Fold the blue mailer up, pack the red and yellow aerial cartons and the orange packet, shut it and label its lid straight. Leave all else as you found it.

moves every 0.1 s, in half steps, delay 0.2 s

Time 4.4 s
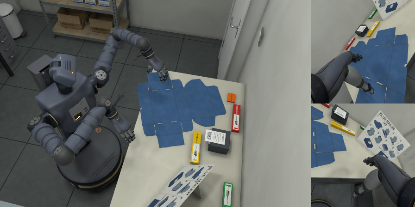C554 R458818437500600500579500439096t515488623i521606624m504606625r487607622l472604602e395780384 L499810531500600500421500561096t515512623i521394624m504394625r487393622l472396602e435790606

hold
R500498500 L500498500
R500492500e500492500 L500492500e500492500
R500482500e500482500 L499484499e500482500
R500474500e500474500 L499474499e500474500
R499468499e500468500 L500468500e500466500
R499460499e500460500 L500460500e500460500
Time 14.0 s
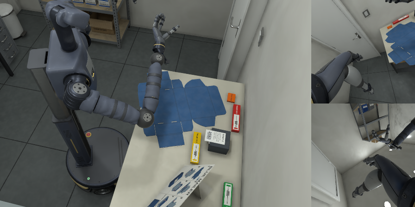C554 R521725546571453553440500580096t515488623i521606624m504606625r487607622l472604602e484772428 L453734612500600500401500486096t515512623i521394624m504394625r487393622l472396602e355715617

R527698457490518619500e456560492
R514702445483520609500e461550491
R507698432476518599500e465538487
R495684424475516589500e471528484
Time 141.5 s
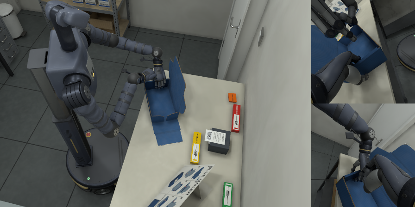C554 R490823537519595524559469574000t521544580i517547624m506543574r490540566l478539560e437814438 L502849547501600496487504599020t515471625i522436625m505436625r487435621l472433609e427795596

R513496448493506504500e532488452 L501496499r500493500l500493500
R522494417490508507500e532486435 L501490499m500494500
R525494406490508510500e518486435 L500482497i500498500
R525496406490510510500 L500468497499496501500
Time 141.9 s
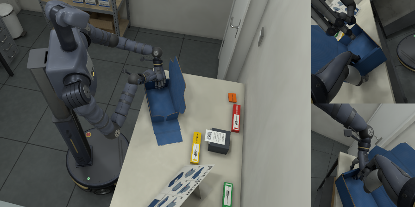C554 R491823532518596521561472574000t521544580i517548625m506543574r490540566l478539560e441813434 L502849547501600496487504599030t514476625i521431625m504431625r487430621l472428610e427795596

R527498407490510510500 L500440497497490500500
R527502407491510508500 L499424490497486500500
R531502409493512507500 L493430470499484501500
R531506409494514508500 L489450443501482501500
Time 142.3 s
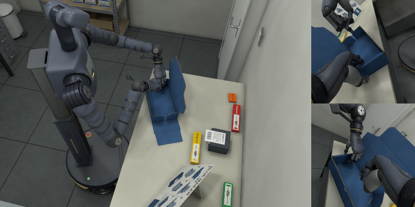C554 R497822511513598513568482571000t521544580i517548625m506543574r490540566l478539560e443810420 L502841546501600496483505598034t514477624i521429625m504428625r487428621l472426609e427793598

R534506409494512508500 L484478415506480503500
R535508407494512506500 L481510409507482502500
R535508407494512506500 L487548435504488501500
R534506409493512507500 L492574466503492503500
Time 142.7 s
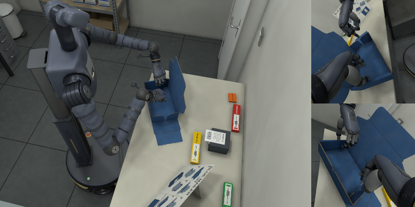C554 R504823491508599508575489565000t521544580i517548625m506543574r490540566l478539560e443806407 L500830535500600497470503595034t514478624i521429625m504428625r487428621l472426609e427793598

R534506411493512507500 L496590490
R534506411494514506500 L500588500
R534506409496514507500 L499576501
R528504423497510506500 L499554499
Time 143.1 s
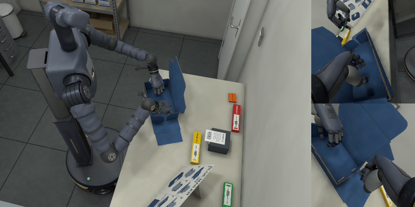C554 R510824473504600503580495559000t521544580i517548625m506543574r490540566l478539560e442801395 L498842525499600500464500593034t514478624i521429625m504428625r487428621l472426609e426799591

R515504458497506503500 L499526499
R506504489
L497528506t501495499i501500500
Lt501490499i500503500m500501500
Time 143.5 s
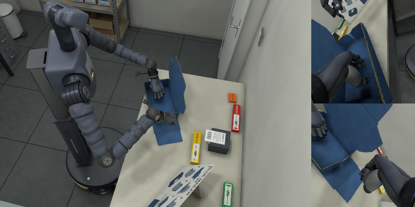C554 R516825455500600500585499552000t521544580i517548625m506543574r490540566l478539560e440796388 L498853525500600500463500593036t515480624i520430625m504428625r487428621l472426609e425801589

Lt501484497i500506499m500503499
Lt502477495i500510498m500505499
R507502502 Lt502476494
R508502503 Lt501488497i500508499
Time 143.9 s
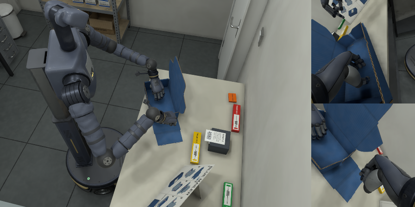C554 R516825455500600500586500552000t521544580i517548625m506543574r490540566l478539560e440796388 L498853525500600500463500593035t515480624i521430625m504430625r487428621l472426609e425801589

Lt498517504i500494502m500494502
Li500492503m499492503
Li500491503m499492503
L494524508t499513503i500492502m499493502
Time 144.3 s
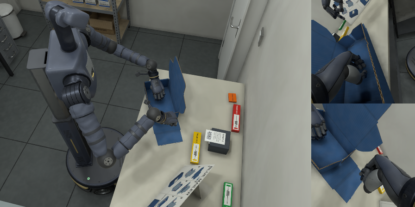C554 R517826455500600500586500552000t521544580i517548625m506543574r490540566l478539560e441796388 L499853524500600498463502593014t516463621i521434623m504434623r487428621l472426609e425801588

Rt500501505i499506502m500500503 Lt499513503i500492502
Rt498495524i499523504m499503518r500499510l501499503 Lt499514503m500494502
Rt496473541i501539503m498516538r499505533l501497520 L496526507504502501500t499515503i501491502
Rt495449535i503546498m498548545r498537552l498518544 Lt499516502i501490502
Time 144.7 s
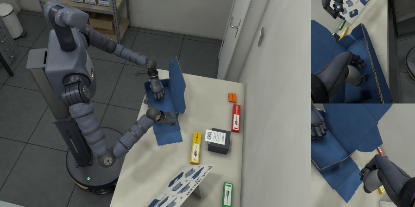C554 R517825455500600500586500552000t521544582i517549625m506543575r490540566l478539560e441796388 L498853525501600498463502593025t515470623i521432625m504429625r487428621l472426609e424801589

Rt496453518i504535496m499558530r496563542l493553541 Lt499518502
Rt498470501i503519496r497554519l494562519 L496528507503500503500t499518501i501490501
Rt499488497m500520500r502527502l497545497 Lt499517501
Rt500496499r501512498l500518495 Li500490501m500497501
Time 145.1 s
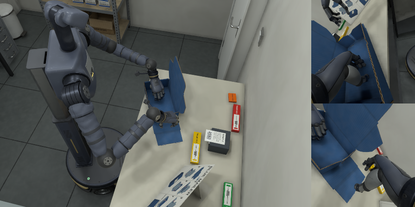C554 R516825455500600500586500552079t516499625i519599626m504587625r486574621l475558606e441796388 L498853525501600499464502593030t516474624i521431626m504428626r487428621l472426609e425801589

Rt500504501i500498501m500498500r501501499l500496502 Li500491501
R509518483500510500500t500514501i500489501m500488500r500491499l500494503 Lt499510502i500491501
R516536462501522499500t500513501i500489501l500490504 Lm500498501
R519546451501528499500t500510500i500488500m500489500r500489500l500494502 Lt499507502
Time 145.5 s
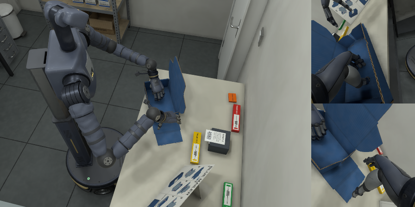C554 R516825455500600500586500552096t515489623i521605624m504605625r487604622l472599605e441796388 L498853525501600499464501593039t515482624i521428626m504427626r487428621l472426609e425801589

R519548448500530497500i500489500m500488500r500488500l500494501 Lt498505500i500496500
R519548451499530499500t500504498i500489500m500489500r500495500l500498500 Lt499504500i500498500
R519548451500530500500i500495500m500495500r500495500l499501499 Lt499502500i500499500m499500500
R519546451501530499500t500505500i500497500m500497500l499503498 Lt499501500i500501500
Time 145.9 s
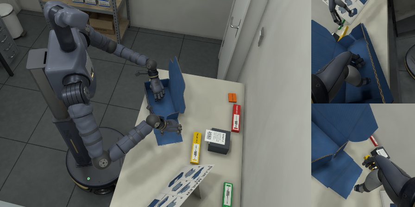C554 R519834445502600501594498534071t515504625i521589625m504589626r487588622l473585610e434798387 L499852525500600500464500593044t515484626i521423626m504427626r487428621l472426609e425801589

R518546452500530497500t500502500m500499500l499503498 Lt499500500i500502500m500501500
R513532468499520499500t500513500i500493500m500496500l499503498 Lt499499500i500504500
R507514487t500503500i500499500m500499500l499503498 L494528508t499497500i500505500m500501500
Rl500499499 Lt499496500
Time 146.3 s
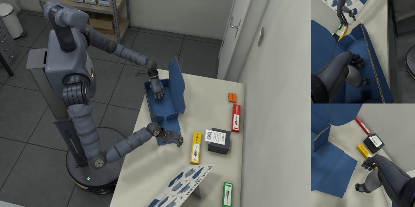C554 R523844434503600501599497512060t515508624i521583625m504583626r487583622l473582611e429801389 L499853525501600500464500593044t515484625i521423626m503427626r487428621l472426609e425801589

R503502503500500500500m500501500l499503498 Lt499495500i500507500m500502500
Rm500501500l499504498 Lt499494500i500508499
Ri500501500l499505498 Lt499493500i500509499
R504516504l499504498 Lt499492500i500509499
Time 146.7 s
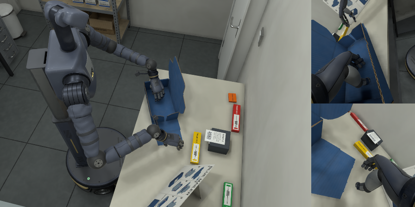C554 R523845432503600500600496509055t515512624i521581625m504582626r487583622l474579612e428801389 L498853525501600499464501593043t515484625i521423626m504428626r487428621l472426609e425801589

R504534507l499504498 Lt500492499i500506499
R503542509l499504498 Lt500491499
R503542509l499504498 Li500501500
R501530513 Lt500492499i500497500m501500500
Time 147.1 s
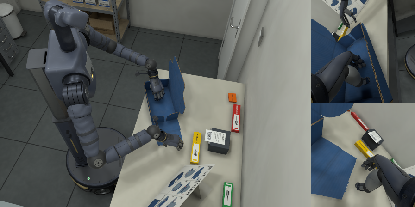C554 R523848433503600501600496509056t515512624i521582625m504582626r487583622l474581611e428802390 L498853525500600501464500593036t514481625i521432625m504429625r487428621l472426609e425801589

R501512518 Li500496501
R498508521 Lt500492499i500495501
R500508523 Li500495501m500501500
R500500514504502499500t503500501 Lt501492499
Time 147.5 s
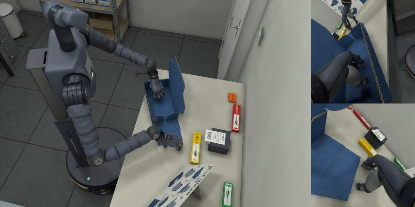C554 R523853435503600500600496509056t513511624i521582625m504582626r487583622l474581611e428804393 L498853525501600501464500593034t514479624i521432625m504428625r487428621l472426609e425801589

R501488507511504495500t504500501 Li500494501
R501476504516504493500t505499501i501500500
R501470504517504495500t507499501 Li500493501m499501500
R500468506523504492500t508499500
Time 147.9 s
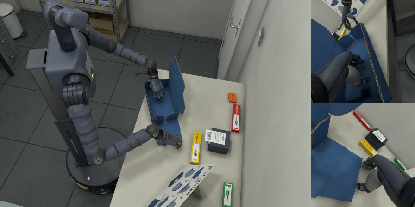C554 R522852438505600504600495508056t511512624i520582625m504582626r487583622l474581611e426805394 L498853525500600501464500593034t514479624i521432625m505428625r487428621l472426609e425801589

R498464507530506491500t509499500 Lt501492499i500492501
R498462510533506491500t511500500 Lt501492500
R498462513534506489500t512499500 Li500492502m500500501
R497472514535506491500t513500500 Li500492502
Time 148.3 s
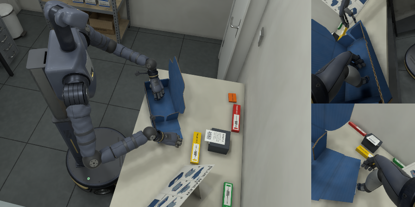C554 R522845438512598519599488504056t510512624i521582625m504582626r487583622l473581611e422804390 L498853526500600501464500593033t514478624i521431625m504429625r487428621l472426609e425801589

R497484514535506491500
R498498516534504492500t510499501 Lt502492499i500492501
R500508514534502492500
R498526521533500493500
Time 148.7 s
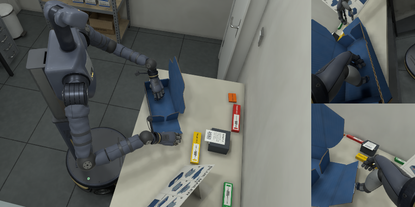C554 R521838441520589541598480496056t516511624i521582625m504582626r487583622l473581611e415803388 L498853526500600500464500593033t515478625i521430625m504429626r487428621l472426609e425801589

R498538527530500491500t503499500 Li500492501
R497556534521502493500t500500499
R495576541511502497500t498500500l499504498
R497560542504500499500t497500500
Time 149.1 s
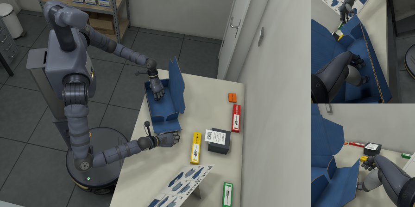C554 R520840445524577559597477492057t522511625i521582625m504582626r487583622l473582611e413801386 L498853526500600500464500593034t515477625i521429625m504429626r487428621l472426609e425801589

R497526537t497500500
R500492525t497500500
R501472516t497500500 Lt502493498
R501458518
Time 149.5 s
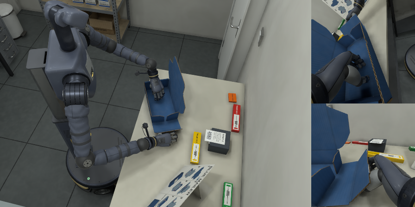C554 R518852453526571565596474490056t519511625i521582625m504582626r487583622l473582611e413806392 L498853526500600500464500593034t515477625i521429626m504429626r487428621l472426609e425801589

R501452524t498500500 Lm501500499
R498460527499496496500 Lt501496499
R498472527496488490500 Lt501498500i501491501
R498482524493482484500t502500500 Lt501500500
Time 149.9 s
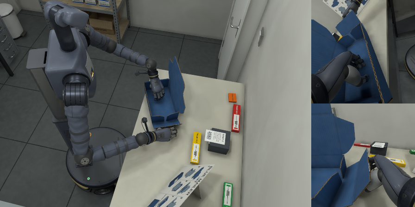C554 R517845457526572565596474490056t515511624i521582625m504582626r487583622l473582611e409809397 L498853525501600499464501593030t516474624i521430625m504430625r487428621l472426609e424801589

R500490520492478480500 Lt500501501m499500501
R500496517490474479500t502499500 Lt500502501i500491501
R501496516489474477500t501500500 Lt499503502
R501498516490474479500i501498500 Lt499504502i500491502
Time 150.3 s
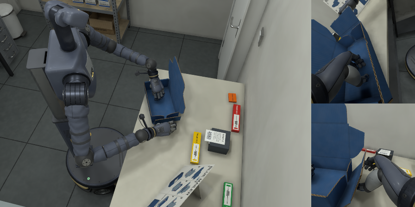C554 R516838463527572564593463502057t515511624i521583625m504582626r487583622l473582611e413806392 L498853526501600499464501593029t516473623i521430625m505429625r487428621l472426609e424801589

R500496517490474479500
R500496514489474477500i501498500 Lt499505501
R498496516489474477500 Lt499506501i500493501m500499500
R500496514490474479500 Lt499507501
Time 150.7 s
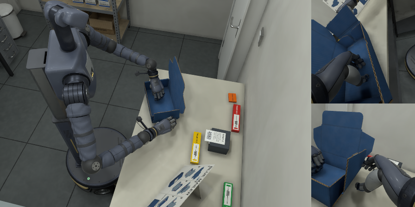C554 R516837467527572564583449523056t515511624i521583625m504582626r487583622l473582611e426794380 L498853525501600499464501593030t516473624i521427625m504429625r487428621l472426609e425801589

R498496516490474479500 Lt499507501i500493501
R498496516490474479500 Lt499508501
R497498517490476479500 Lt499509501
R500500514493482487500
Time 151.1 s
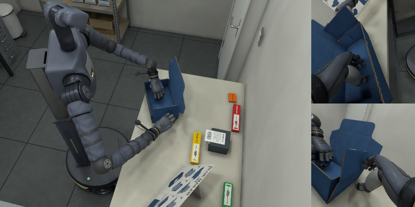C554 R515835469527572564569439540056t515511624i521582625m504582626r487583622l473582611e440782375 L498853525501600499464501593031t516474624i521428625m504429625r487428621l472426609e425801589

Lt498509501
Lt498510501
R501502501500500500500
Lt498511502
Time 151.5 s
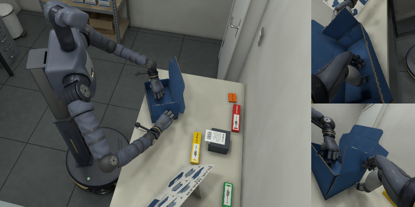C554 R514835471527572563554434552056t515511624i521582625m504582626r487583622l473582611e446778375 L498853525501600499464501593031t516475624i521429625m504429625r487428621l472426609e425801589

R504502501 Lt498511502
R506502503i500501500 Lt498512502
R504500513496490496500 Li501492501
R503496523490478490500
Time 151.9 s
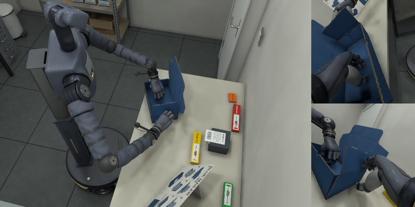C554 R514835471527572564554434552056t515511624i521581625m504582626r487583622l473582611e446778375 L498853525501600499464501593032t515475624i521429625m504429625r487428621l472426609e425801589

R502496525489470486500 Lt498513501
R502496525487468487500 Li501493501
R501498527486468488500 Lt498513501
R502500528486468491500i501502500 Lt497513501
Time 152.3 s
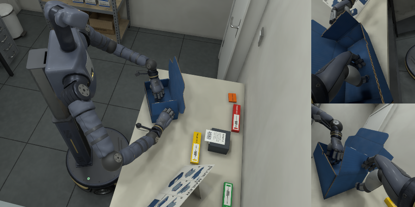C554 R514834474525573563544433560056t515511624i521581625m504582626r487583622l473582611e453774376 L498853525501600500464501593033t515476624i521428625m504428625r487428621l472426609e425801589

R504504527485466496500
R505506526484466498500 Lt497514501i500493501
R505508523480468500500
R505508520479470501500
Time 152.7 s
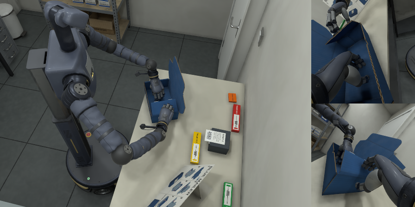C554 R513833479514578560520438576056t515511624i521582625m504582626r487583622l473582611e464767382 L498853524501600499464501593033t515477624i521428625m504428625r487428621l472426609e425801589

R508508517476472501500
R508510517476474501500
R508512517473474501500i500499500 Lt497515502
R507512516473474501500m500501500
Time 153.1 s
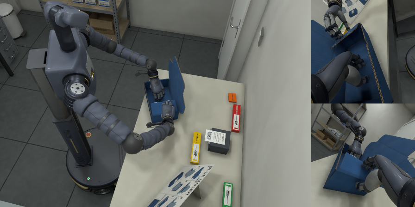C554 R514835483502587550501450587056t515511624i521583625m504582625r487583622l473582611e476758391 L498853524501600499464501593033t515477624i521428625m504428625r487428621l472426609e425801589

R505514514472482500500 Li500494501
R501520513470490495500t500503500i500497500m500498500r500497500l499506498 Li500497501
R500522511472494494500t500511500i500489500m500489500r500489500l499498498 Li500498501
R500522511472496494500t500508499i499496500m500498500r500494500l499496498 Li500499500
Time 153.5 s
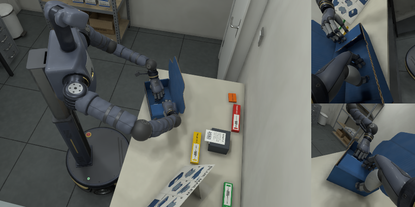C554 R514837485495595532485468593056t515511624i521583625m504582625r487583622l473582611e484750402 L498852524500600500464500593035t515477625i521425626m504428625r487428621l472426609e425801588

R501522510473498495500t501513498i499496499m500498499l500495498e516472540 Lt498515500i500499500
R501524510476500495500t500507499i500501500m500502500e514484537 Li500499500
R501524507482500498500t500509499i500497500m500498500r500497500l500496500e509494530 Lt498514500i500501500
R503522506487500498500t500509499i500496500m500497500e505502520
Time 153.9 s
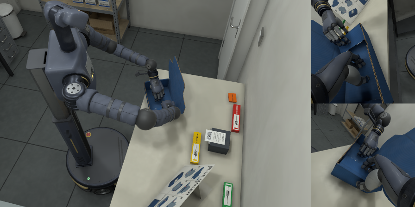C554 R514841485498599514481486597047t515515624i521576625m504578625r487576622l473579609e489742411 L498852524501600500464501593036t515478625i521426626m504428625r487428621l472426609e425801588

R503522503493500498500t501511499i500495500m500496500r500497500e501514507
R503522500497500500500t501512499i500496500m500496500r500497500l500498500 Li500501500
R503522497499500501500t501514498i500496499l500497500 Lt499512501
R501518499499500501500t501514497i500495499m500496499r500497500l500497500 Li501502500
